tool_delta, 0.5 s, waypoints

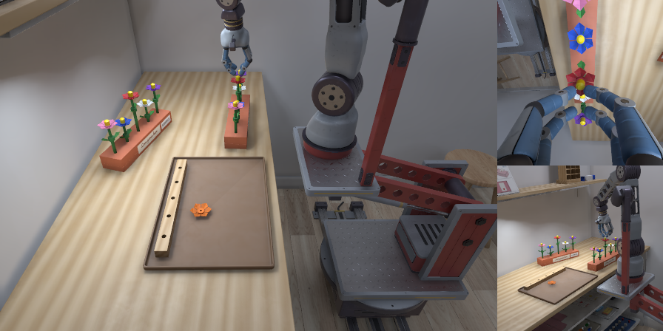R -32 441 1141, 7 98 17, -100 7 5, 10, tips 18 -13 147, 18 13 147, -18 13 146, -18 -13 147. Base. Camera 658, 1 60 80, 100 -1 0

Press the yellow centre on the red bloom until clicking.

R501500503500500500490t500508500i500491500m500492500r500509500 B500500500
